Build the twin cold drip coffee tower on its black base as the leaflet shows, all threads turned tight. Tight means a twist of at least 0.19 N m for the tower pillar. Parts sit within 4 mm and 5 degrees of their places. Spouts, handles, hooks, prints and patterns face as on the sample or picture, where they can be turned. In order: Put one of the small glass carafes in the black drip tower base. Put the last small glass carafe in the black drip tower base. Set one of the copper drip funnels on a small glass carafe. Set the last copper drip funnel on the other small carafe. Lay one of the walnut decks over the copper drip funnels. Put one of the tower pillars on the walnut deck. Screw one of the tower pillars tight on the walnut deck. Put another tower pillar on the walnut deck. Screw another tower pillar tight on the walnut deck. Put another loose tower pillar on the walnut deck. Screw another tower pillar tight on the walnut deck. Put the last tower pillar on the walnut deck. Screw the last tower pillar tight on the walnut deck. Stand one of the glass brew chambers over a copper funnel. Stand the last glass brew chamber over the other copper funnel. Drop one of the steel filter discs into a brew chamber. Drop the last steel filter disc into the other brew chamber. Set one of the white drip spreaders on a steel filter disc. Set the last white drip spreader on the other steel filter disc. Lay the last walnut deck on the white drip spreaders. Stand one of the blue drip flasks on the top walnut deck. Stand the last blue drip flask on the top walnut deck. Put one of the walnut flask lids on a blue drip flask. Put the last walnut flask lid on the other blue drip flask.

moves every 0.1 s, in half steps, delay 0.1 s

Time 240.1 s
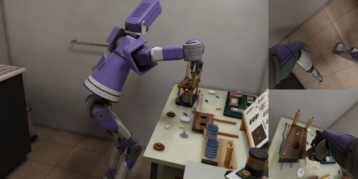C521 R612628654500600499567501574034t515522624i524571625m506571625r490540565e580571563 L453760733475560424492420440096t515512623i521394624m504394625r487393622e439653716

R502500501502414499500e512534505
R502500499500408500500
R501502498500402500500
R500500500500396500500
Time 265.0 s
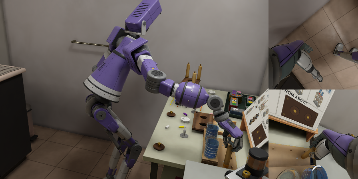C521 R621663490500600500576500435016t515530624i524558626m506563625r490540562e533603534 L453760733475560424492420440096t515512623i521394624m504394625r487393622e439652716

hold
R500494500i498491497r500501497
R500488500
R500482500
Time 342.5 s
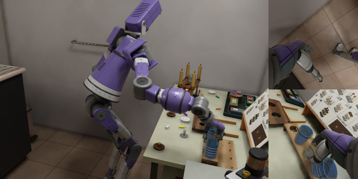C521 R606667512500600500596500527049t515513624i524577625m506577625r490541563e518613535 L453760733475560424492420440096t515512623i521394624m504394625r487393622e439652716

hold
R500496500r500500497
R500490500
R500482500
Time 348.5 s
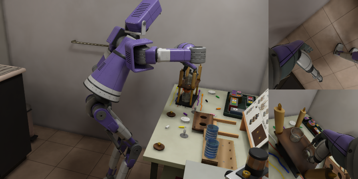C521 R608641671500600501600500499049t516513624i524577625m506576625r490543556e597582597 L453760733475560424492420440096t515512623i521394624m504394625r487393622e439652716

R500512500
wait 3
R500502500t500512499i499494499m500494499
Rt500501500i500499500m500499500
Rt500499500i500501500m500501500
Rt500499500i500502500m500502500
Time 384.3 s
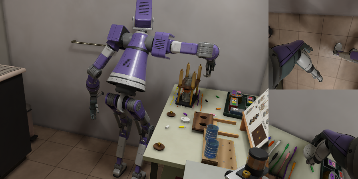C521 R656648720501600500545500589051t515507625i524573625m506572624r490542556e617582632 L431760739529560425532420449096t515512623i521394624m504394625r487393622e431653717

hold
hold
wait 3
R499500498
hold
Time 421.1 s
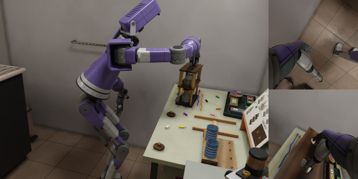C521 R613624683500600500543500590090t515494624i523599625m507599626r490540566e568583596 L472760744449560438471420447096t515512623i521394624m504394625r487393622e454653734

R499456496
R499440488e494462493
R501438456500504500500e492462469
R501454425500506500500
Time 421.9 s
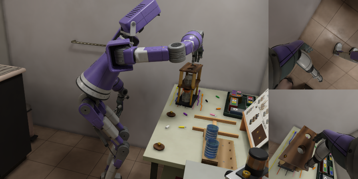C521 R613611663501600500547499588090t515494624i523599625m507599626r490540566e564577580 L472760744449560438471420447096t515512623i521394624m504394625r487393622e453653734

R499526388501508502500e459516416
R499528388501508502500
R499528388500506500500
R499524390498506501500
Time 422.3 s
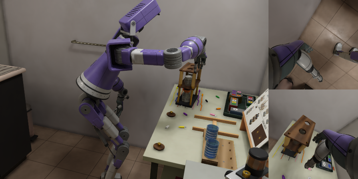C521 R612616640500600500553499585090t515494624i523599625m507599626r490540566e555581562 L472760744449559438471420447096t515512623i521394624m504394625r487393622e454653734

R499526390498508501500
R499526390501508502500e448514444
R499526390501508502500e450510451
R501526388500508500500e448512454
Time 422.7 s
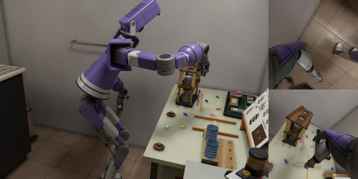C521 R612622617500600500557500582090t515494624i523599625m507599626r490540566e545586549 L472760744449559438471420447096t515512623i521394624m504394625r487393622e454653734

R501524390498508501500e450512462
R499528388498508501500e451514465
R499522390500508500500e459508472
R499530388500508500500e462512475
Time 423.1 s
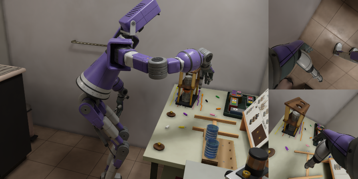C521 R612626594501600500561500579090t515494624i523599625m507599626r490540566e534588541 L473760745449560438471420447096t515512623i521394624m504394625r487393622e454652734

R499524390500508500500e466510480
R499524388500508500500e473506484
R499528390498508501500e476508488
R499528388498508501500e485506492
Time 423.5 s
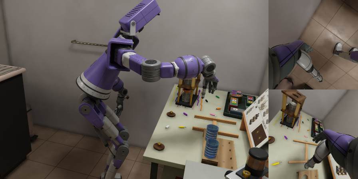C521 R612632571500600501566499575090t515494624i523599625m507599626r490540566e527590536 L472760745449560438471420447096t515512623i521394624m504394625r487393622e454653734

R499526388500508500500
R499526388500508500500
R499526390498508501500
R501530396498508501500
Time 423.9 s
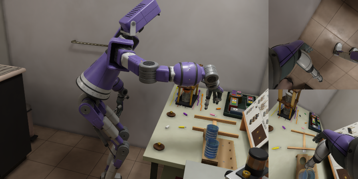C521 R612638548500600501570499571090t515494624i523599625m507599626r490540566e524592535 L472760744449560438471420447096t515512623i521394624m504394625r487393622e453653734

R500540417
R500548446500504500500
R501542473
R501530487
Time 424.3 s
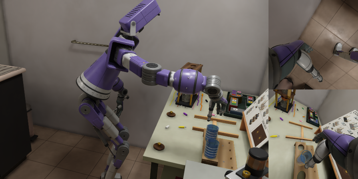C521 R612646531500600501573500569090t515494624i523599625m507599626r490540566e528595537 L472760744449560438471420447096t515512623i521394624m504394625r487393622e453653734

R501516498
R500504500
hold
R500500500
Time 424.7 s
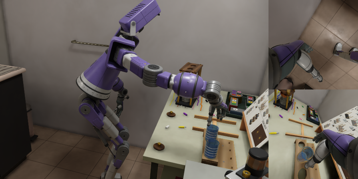C521 R612650529500600500573500568090t515494624i523599625m507599626r490540566e529597538 L472760744449560438471420447096t515512623i521394624m504394625r487393622e453653734

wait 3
R498510501t500503500i500497500m500498500
R498522501498500501500t500506500i500495500m500496500
R498532499i500495500m500496500
R500534500t500505500i500495500m500495500
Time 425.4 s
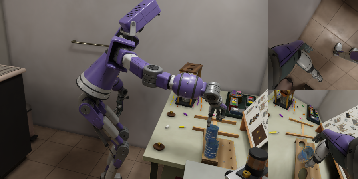C521 R611652529500600500573500568085t515497624i523596625m507597626r490540566e529597538 L472760744449560438471420447096t515512623i521394624m504394625r487393622e453653734

R500534500t500505500i500495500m500495500
R500530500t500505500i501495500m500495500e503504503
R500524500t500505500i501495500m500495500
R500516500t500505500i500495500m500495500
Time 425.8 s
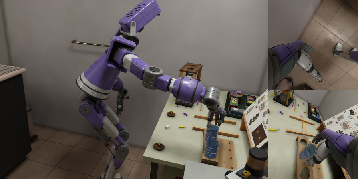C521 R611659529500600500573501568072t515504624i523590625m507591626r490540566e530600539 L472760744449560438471420447096t515512623i521394624m504394625r487393622e453653734

R500510500t500505500i500495500m500495500
Rt500505500i500495500m500495500
R500500500t500505500i500495500m500495500
Rt500505500i500495500m500495500
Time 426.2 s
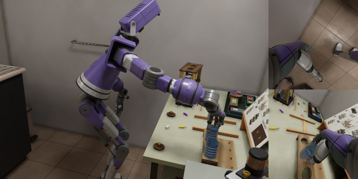C521 R611661529500600500573500568061t515509624i524584625m507586626r490540566e530600539 L472760744449560438471420447096t515512623i521394624m504394625r487393622e453653734

Rt500499500i500495500m500495500
Ri499500500m500495500
Rt500508500i499497500m500497499
Rt501519498i499494499m500495498r500500497
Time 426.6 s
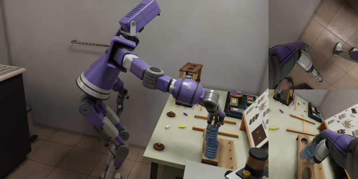C521 R611661529500600500573501568056t515509624i524580625m507580626r490540566e530600539 L472760744449560438471420447096t515512623i521394624m504394625r487393622e453653734

Rt501525497i500490499m499492498
Rm499491498r500500497
Rt501523496i499487498m500488497r500500497
Rt502522496
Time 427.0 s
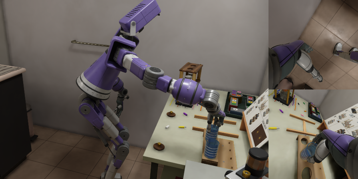C521 R611661529500600499573501568052t515513625i524580625m506580625r490540562e530600539 L472760744449560438471420447096t515512623i521394624m504394625r487393622e453653734

Rr500500497
R500494500
R500488500m500489498r500501497
R500482500
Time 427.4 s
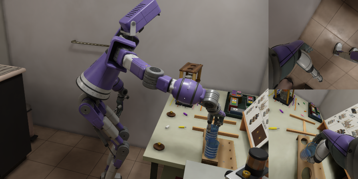C521 R611660529500600499573501568052t515513624i524579625m507580625r490540559e530600539 L472760744449560438471420447096t515512623i521394624m504394625r487393622e453653734

R500474500
R500452500t502523496r500501499
R501430504
R502410516
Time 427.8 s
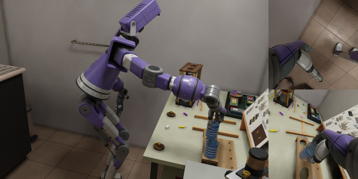C521 R611653529500600499573501568052t515513624i524579625m507580625r490542557e529598538 L472760744449560438471420447096t515512623i521394624m504394625r487393622e453653734

R507406533500498500500r499501499
R512414561500496500500
R517432585500494500500
R519448601500494500500e507480502
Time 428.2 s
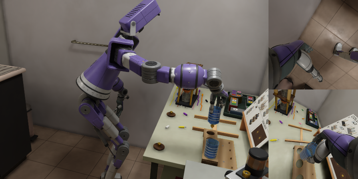C521 R613636538500600499572501569052t515513624i524579625m507580625r489543556e527592537 L472760744449560438471420447096t515512623i521394624m504394625r487393622e453653734

R520458606502492499500e510484508
R520464606502492499500e518488512
R521464608502492499500e529490517
R521462610500494500500e535488522
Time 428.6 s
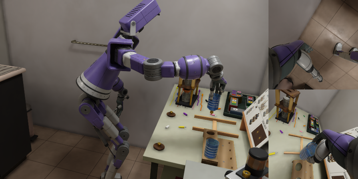C521 R617627560500600499568500573052t515513624i524579625m507580625r489543556e530589538 L472760744449560438471420447096t515512623i521394624m504394625r487393622e453653734

R521462608500494500500e540484526
R519462609502492499500e539484529
R517464609502492499500e544482534
R513464610500492500500e545480538
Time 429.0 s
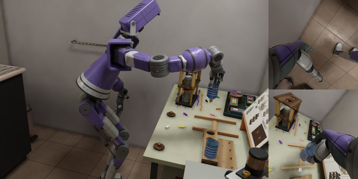C521 R621619582500600500564500576052t515513624i524579625m507580625r489543556e537586543 L472760744449560438471420447096t515512623i521394624m504394625r487393622e454653734

R511462609500492500500e544478540
R509460609502492499500
R507460610502494499500
R505462611500494500500
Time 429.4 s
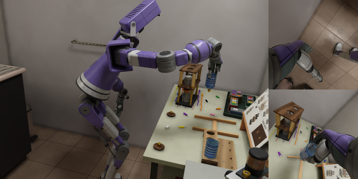C521 R623613602500600500561500579052t515513624i524579625m507580625r489543556e546582551 L472760744449559438471420447096t515512623i521394624m504394625r487393622e453653734

R504464609500492500500
R502462607500492500500e536474559
R498462608502492499500e533468561
R496462609501494498500
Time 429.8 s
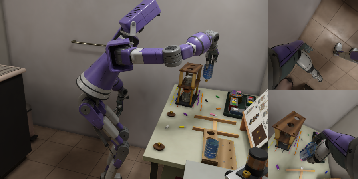C521 R624604627500600500556500583052t515513624i524579625m507580625r489543556e555577563 L472760745449560438471420447096t515512623i521394624m504394625r487393622e453653734

R494466607500494500500
R490460610500492500500
R489462606500492500500
R488462609500492500500e516470583
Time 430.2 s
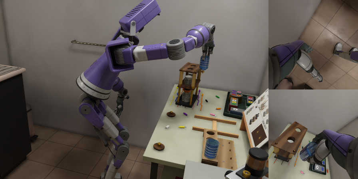C521 R623596650500600500552500586052t515513624i524579625m507580625r489543556e561572578 L472760744449560438471420447096t515512623i521394624m504394625r487393622e453653734

R487462607501494498500e513464586
R487462607501494498500
R487464607502492499500
R488470611500492500500
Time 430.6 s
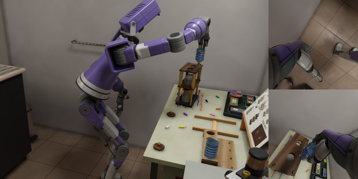C521 R620589672500600500547500588052t515513624i524579625m507580625r489543556e564565596 L472760744449560438471420447096t515512623i521394624m504394625r487393622e453653734

R487484605500494500500
R489514582499494498500
R495542551
R500546523e505518505
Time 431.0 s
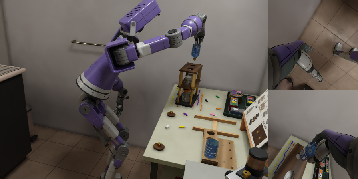C521 R618588692500600500543500590052t515513624i524579625m507580625r489543556e564564616 L472760745449560438471420447096t515512623i521394624m504394625r487393622e453653734

R500530506e504508491
R500514500
hold
Rt503523496i498487498
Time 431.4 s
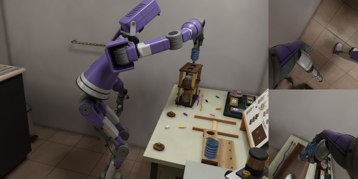C521 R618594693500600500543500590052t515513624i524579625m507580625r489543556e564566616 L472760744449560438471420447096t515512623i521394624m504394625r487393622e453653734

hold
hold
R498506499
R496514499499500502500
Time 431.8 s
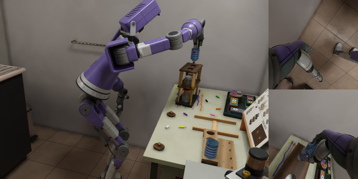C521 R618594693500600500543500590052t516513624i523579625m507580625r489543556e565566616 L472760744449560438471420447096t515512623i521394624m504394625r487393622e453653734

R498526499
R498532501
R500536500
R500536500
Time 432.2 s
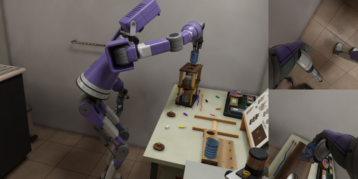C521 R617600693499600499543501590052t517513624i523579625m507580625r489543556e565569615 L472760744449560438471420447096t515512623i521394624m504394625r487393622e453653734

R499528498
R500524500t500523496
R500516500
R500514500
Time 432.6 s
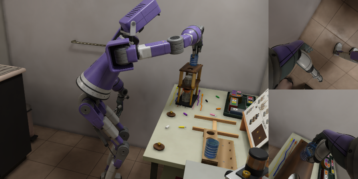C521 R618606693499600499543501590052t516513624i523579625m507580625r489543556e567572613 L472760744449560438471420447096t515512623i521394624m504394625r487393622e453653734

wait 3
R500502500t501517498i499491499m500492499
Rt500506500i500497500m500497500
Rt500499500i500501500m500501500
Rt500499500i500501500m500501500
Rt500499500i500502500m500502500
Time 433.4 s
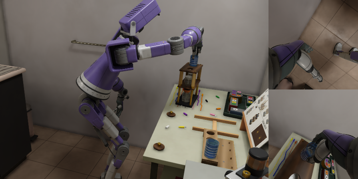C521 R618607693499600499543501590055t515511625i524581625m507581625r489543556e567573612 L472760744449560438471420447096t515512623i521394624m504394625r487393622e453653734

Rt500498500i500502500m500502500
Rt500495500i500506500m500506500r500499502
Rt500490500i500511500m500510500r500499505
Rt500487500i500513500m500514500r501497506
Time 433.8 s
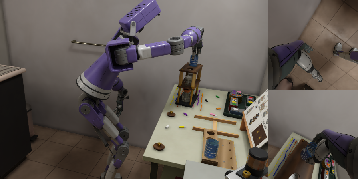C521 R618607693499600499543501590064t515507625i524585625m507585626r489542557e567573612 L472760744449560438471420447096t515512623i521394624m504394625r487393622e453653734

Rt500489500i500511500m500512500r501498506
Ri500507500r500499505
hold
Rr500500502
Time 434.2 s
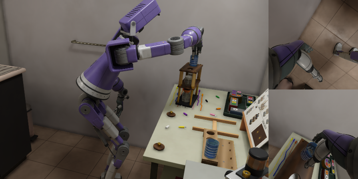C521 R618607693499600499543501590090t515494625i524599625m507599626r490540565e567573612 L472760744449560438471420447096t515512623i521394624m504394625r487393622e453653734

hold
R500496500
R500488500
R500476500
R499456498
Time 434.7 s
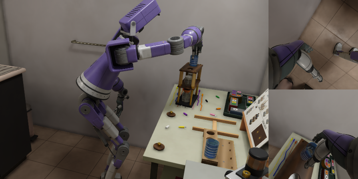C521 R618606693499600499543501590090t515494625i524599625m507599626r490540566e567573612 L472760744449560438471420447096t515512623i521394624m504394625r487393622e453653734

R499442488e490464501
R496450455499506498500
R493472419500512500500
R493502396500516500500
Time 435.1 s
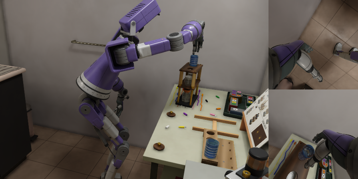C521 R617597690500600499544501590090t515494625i524599625m507599626r490540566e565567610 L472760745449559438471420447096t515512623i521394624m504394625r487393622e454653734

R493518388500518500500
R491528391500516500500e482508389
R491528391501516502500
R491528389501516502500
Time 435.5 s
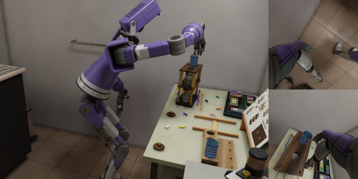C521 R616599668500600499554500584090t515494625i524599625m507599626r490540566e564568587 L472760744449559438471420447096t515512623i521394624m504394625r487393622e454653734

R491528389499516502500
R491528389498516501500
R491526389500518500500e452516414
R492526392500516500500e450516422
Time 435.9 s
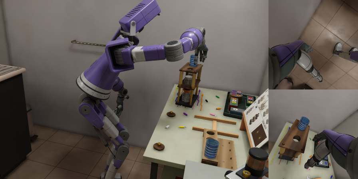C521 R614605644500600499564500577090t515494625i524599625m507599626r490540566e556573567 L472760744449559438471420447096t515512623i521394624m504394625r487393622e453653734

R492526392500516500500e448516429
R491528391499516502500
R491526391499516502500
R492528392500516500500
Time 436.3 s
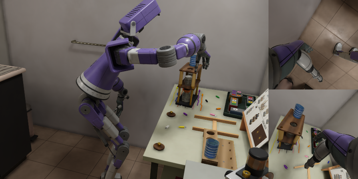C521 R612610622500600500573500568090t515494625i524599625m507599626r490540566e545576551 L472760745449560438471420447096t515512623i521394624m504394625r487393622e453653734

R491528391500516500500
R491526391500516500500e440518456
R491528391498516501500e440514460
R491528391498516501500e443514464
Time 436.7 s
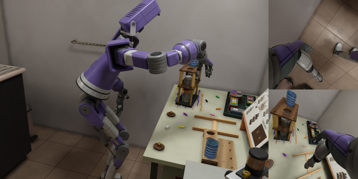C521 R610616599500600500580500560090t515494625i524599625m507599626r490540566e533581540 L472760745449560438471420447096t515512623i521394624m504394625r487393622e453653734

R491528391500518500500e444516469
R491526389500518500500
R491526391500516500500
R491528391500516500500
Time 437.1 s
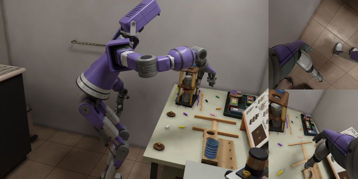C521 R608622576500600500587500549090t515494625i524599625m507599626r490540566e521585533 L472760744449560438471420447096t515512623i521394624m504394625r487393622e453653734

R491528391500516500500
R491528391498518501500
R491528391498518501500
R491528389500516500500
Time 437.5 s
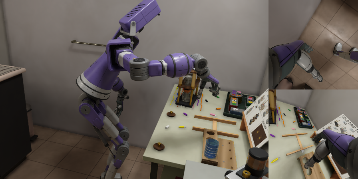C521 R606627553500600500592500539090t515494625i524599625m507599626r490540566e512587530 L472760744449560438471420447096t515512623i521394624m504394625r487393622e453653734

R491526391500516500500
R492526392500516500500
R492528392498516501500
R491528389498518501500
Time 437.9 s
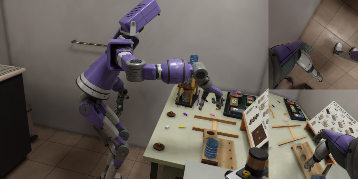C521 R604633531500600501596500528090t515494625i524599625m507599626r490540566e509589529 L472760744449560438471420447096t515512623i521394624m504394625r487393622e453653734

R491528389500518500500
R491528391499516498500e524502504
R493530398498516499500e533498508
R494540417498514501500e539506512
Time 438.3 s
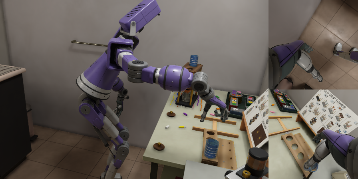C521 R602639508500600501599500516090t515494625i524599625m507599626r490540566e511590530 L472760744449560438471420447096t515512623i521394624m504394625r487393622e453653734

R496548445498508501500
R497544472498504501500
R499530488
R501516498
